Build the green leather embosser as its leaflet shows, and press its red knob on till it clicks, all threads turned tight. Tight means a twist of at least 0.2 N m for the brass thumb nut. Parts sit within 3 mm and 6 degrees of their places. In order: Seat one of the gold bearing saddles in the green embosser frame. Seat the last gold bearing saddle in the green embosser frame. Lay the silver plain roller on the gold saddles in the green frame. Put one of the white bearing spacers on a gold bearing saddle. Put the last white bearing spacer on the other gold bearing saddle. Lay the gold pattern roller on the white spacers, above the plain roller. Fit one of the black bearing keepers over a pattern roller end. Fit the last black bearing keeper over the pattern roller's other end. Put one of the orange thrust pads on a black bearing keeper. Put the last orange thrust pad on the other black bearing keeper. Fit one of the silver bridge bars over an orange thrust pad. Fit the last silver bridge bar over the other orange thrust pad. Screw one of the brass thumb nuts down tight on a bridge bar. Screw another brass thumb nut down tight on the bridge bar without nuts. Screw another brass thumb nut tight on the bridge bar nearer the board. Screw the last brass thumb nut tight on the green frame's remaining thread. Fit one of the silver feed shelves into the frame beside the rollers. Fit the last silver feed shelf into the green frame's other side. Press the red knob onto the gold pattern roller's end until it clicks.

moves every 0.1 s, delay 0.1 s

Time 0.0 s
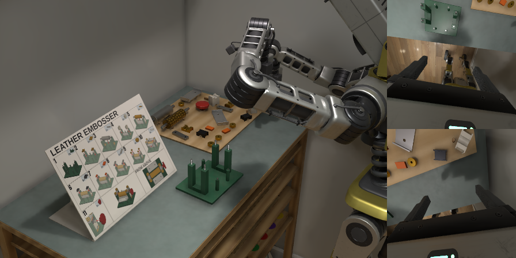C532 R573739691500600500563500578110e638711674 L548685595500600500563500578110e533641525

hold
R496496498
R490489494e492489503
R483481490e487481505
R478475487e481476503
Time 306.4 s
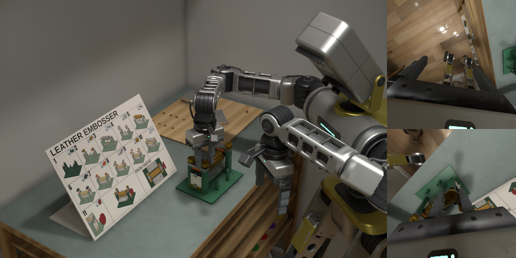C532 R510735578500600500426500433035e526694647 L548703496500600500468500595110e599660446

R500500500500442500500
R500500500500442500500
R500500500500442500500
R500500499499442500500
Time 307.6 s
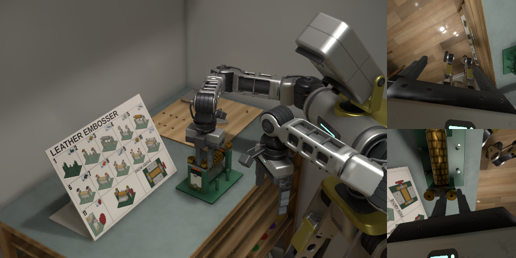C532 R510735578500600500590500457025e526694647 L548703496500600500468500595110e599660446

R500500500500504500500
R500500500500525500500
R500500500500546500500
R500500500500556500500
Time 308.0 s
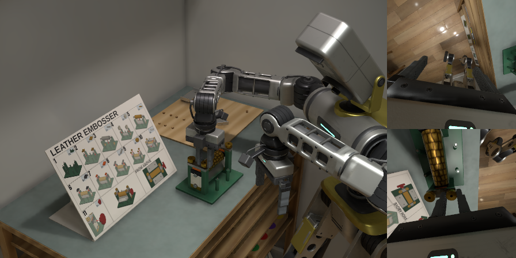C532 R510735578500600500576500435025e526694647 L548703496500600500468500595110e599660446

R499500500500558500500e500496500
R499500500500558500500
R499500500500558500500
R499500500500558500500
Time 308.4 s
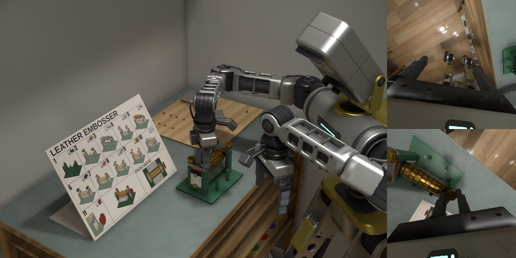C532 R510735578500600500500500400025e526694647 L548703496500600500468500595110e599660446

R499500500501558500500
R499500500501558500500
R499500500500559500500e500497500
R500500500500559500500
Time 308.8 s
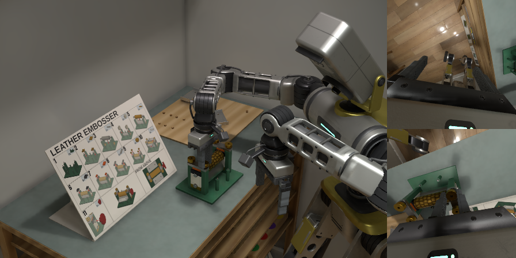C532 R510735578500600500423500436025e526694647 L548703496500600500468500595110e599660446

R500500501501558500500
R500500501501558500500
R500500500500558500500
R500500500500558500500
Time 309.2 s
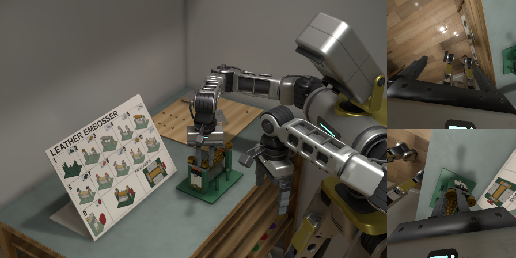C532 R510735578500600500402500519025e526694647 L548703496500600500468500595110e599660446

R500500500500558500500e500498500
R500500500500558500500
R500500500500558500500
R500500500500558500500
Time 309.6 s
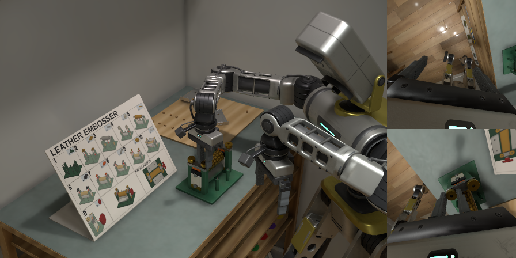C532 R510735578500600500452500588025e526694647 L548703496500600500468500595110e599660446

R500500500500558500500e500498500
R500500500500558500500
R500500500500558500500
R500500500500558500500
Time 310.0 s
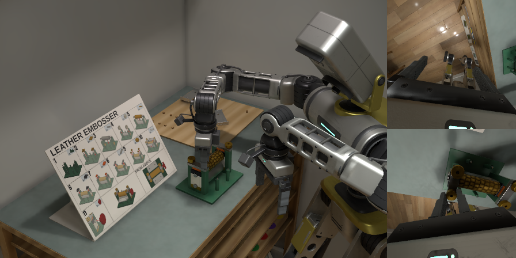C532 R509735578500600500537500593025e526694647 L548703496500600500468500595110e599660446

R500501500500558500500
R500501500500558500500e500498500
R500501500500554500500
R500501500500534500500
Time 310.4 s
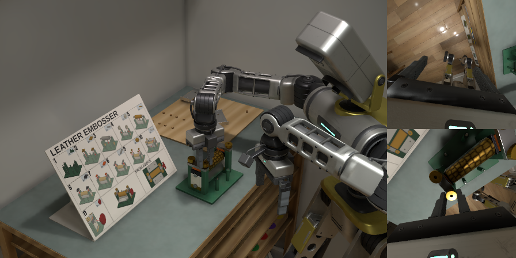C532 R510735578500600500595500531025e526694647 L548703496500600500468500595110e599659446

R500500500500512500500
hold
hold
R500500500500500500510
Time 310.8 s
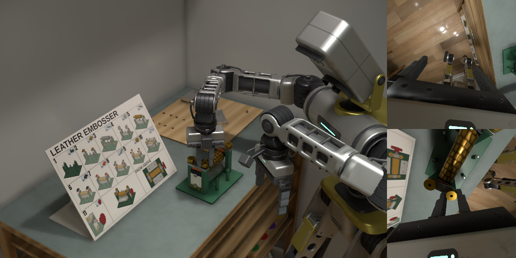C532 R510735578500600500599500512025e526694647 L548703496500600500468500595110e599659446

hold
hold
hold
R500500500500487500500
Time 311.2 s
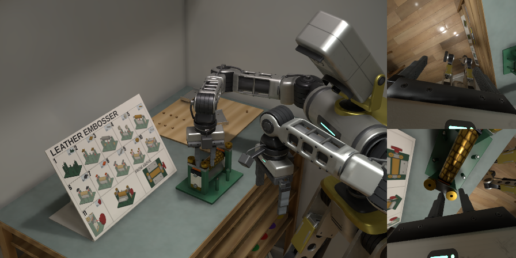C532 R510735578500600500599500511035e526694647 L548703496500600500468500595110e599659446

R500500500500463500500
R500500500500447500500
R500500500500443500500e500499500
R500500500500442500500
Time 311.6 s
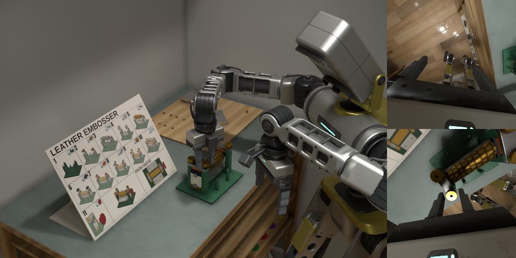C532 R510735578500600500569500572035e526694647 L548703496500600500468500595110e599659446

R500500500500442500500
R500500500500442500500
R500500500500442500500e500499500
R500500500500442500500
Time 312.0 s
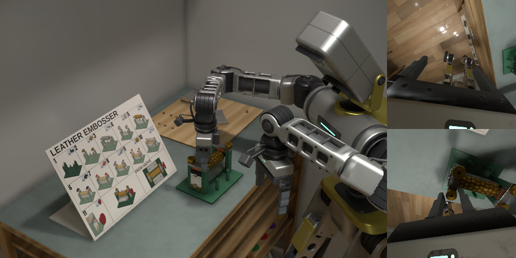C532 R510735578500600500488500599035e526694647 L548703496500600500468500595110e599659446

R500500500500442500500
R500500500501442500500
R500500500501442500500e499496499
R500500500500442500500
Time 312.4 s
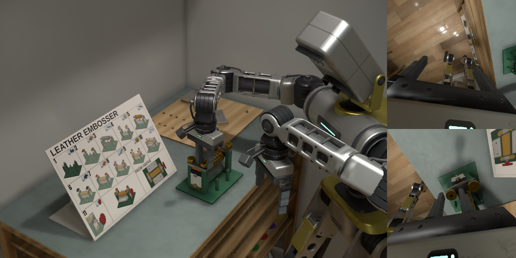C532 R510735578500600500416500554035e526694647 L548703496500600500468500595110e599660446

R499499500500442500500
R500500501500442500500
R500500500500442500500
R500500500500442500500
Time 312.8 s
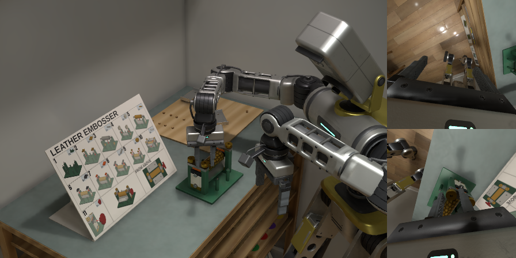C532 R509735578500600500405500470035e526694647 L548703496500600500468500595110e599660446

R500500500500442500500e500498500
R500500500500442500500
R500500500500442500500
R500500500500442500500
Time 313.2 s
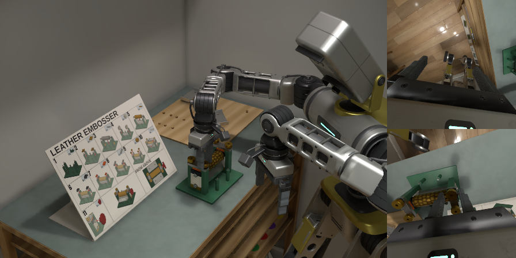C532 R510735578500600500462500407035e526694647 L548703496500600500468500595110e599660446

R500500500500442500500
R500500500500442500500e500499500
R500500500500442500500
R500500500500442500500
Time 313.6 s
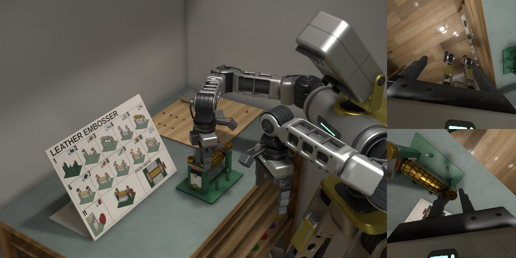C532 R509735578500600500547500412035e526694647 L548703496500600500468500595110e599659446

R500500500500442500500
R500500500500455500500e500496501
R500500500500478500500
R500500500500495500465
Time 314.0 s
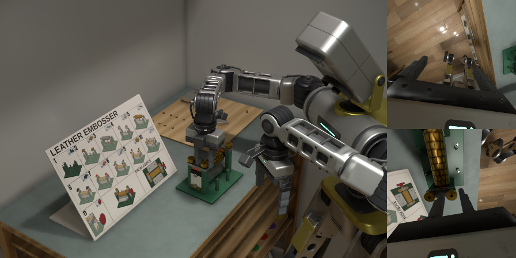C532 R509735578500600500590500457035e526693647 L548703496500600500468500595110e599660446

R500500500
hold
R500500500500500500500
R500500500500513500500
R500500500500537500500
